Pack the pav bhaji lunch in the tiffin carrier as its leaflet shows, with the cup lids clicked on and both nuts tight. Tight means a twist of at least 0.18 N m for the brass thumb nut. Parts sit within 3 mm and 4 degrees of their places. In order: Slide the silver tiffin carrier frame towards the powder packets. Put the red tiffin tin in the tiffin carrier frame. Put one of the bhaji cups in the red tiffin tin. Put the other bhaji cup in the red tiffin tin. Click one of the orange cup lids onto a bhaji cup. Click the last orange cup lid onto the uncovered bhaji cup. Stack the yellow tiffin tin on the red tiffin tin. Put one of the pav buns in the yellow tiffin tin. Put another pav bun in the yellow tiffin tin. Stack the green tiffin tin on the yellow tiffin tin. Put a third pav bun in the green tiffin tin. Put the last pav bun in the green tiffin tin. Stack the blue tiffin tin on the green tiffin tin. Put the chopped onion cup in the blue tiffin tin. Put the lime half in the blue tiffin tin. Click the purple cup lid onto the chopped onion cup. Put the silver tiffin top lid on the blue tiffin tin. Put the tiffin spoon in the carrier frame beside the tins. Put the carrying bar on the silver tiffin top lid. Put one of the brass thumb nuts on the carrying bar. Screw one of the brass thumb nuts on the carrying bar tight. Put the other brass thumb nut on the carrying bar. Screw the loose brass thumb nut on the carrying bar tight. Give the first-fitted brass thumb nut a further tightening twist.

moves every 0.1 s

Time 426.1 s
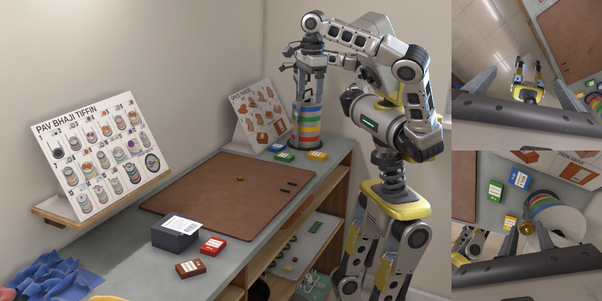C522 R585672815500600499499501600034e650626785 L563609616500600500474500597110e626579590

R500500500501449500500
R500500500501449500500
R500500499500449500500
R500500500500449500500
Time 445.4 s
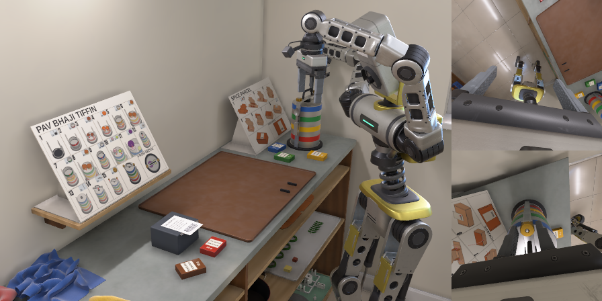C522 R610672845500600500589500455034e648622784 L563609616500600500474500597110e626579591

R500500500500449500500
R500500500500449500500
R500500500500449500500
R500500500500449500500
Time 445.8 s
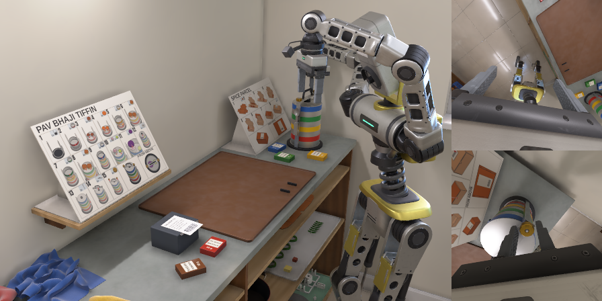C522 R610672845500600500595500531034e649625785 L563609616500600500474500597110e626579591

R500500500501449500500
R500500500501449500500
R500499500500449500500
R500499500500449499500
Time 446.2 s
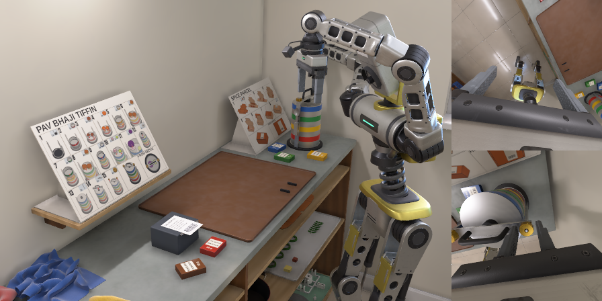C522 R610672845500600500546500589034e649627786 L563609616500600500474500597110e626579591

R500500500500449500500e500501500
R500500500500449500500
R500500500501449500500
R499500500501449500500
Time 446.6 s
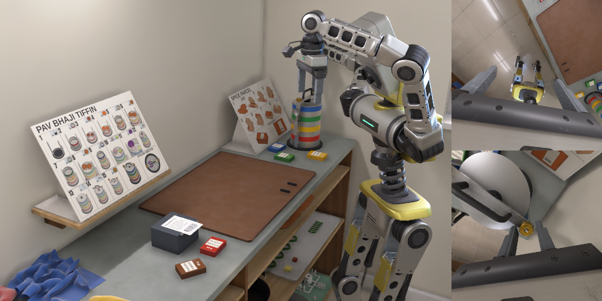C522 R610672845500600500479500598034e650628786 L563609616500600500474500597110e626579591

R500500500500449500500
R500500500500449500500
R500500500500449500500
R500500500500449500500
